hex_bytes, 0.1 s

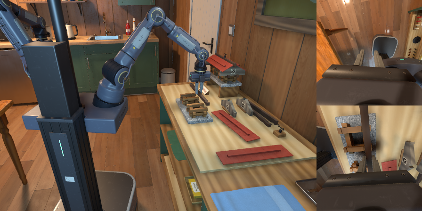R 233 487 1162, 0 100 0, 99 0 16, 15. L -717 327 1341, 0 100 0, 99 0 -10, 29. Base. Camera 610, -1 44 90, 100 1 0

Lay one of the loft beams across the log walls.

7B77DE817800800800FFF800800800800800800BC6800800800
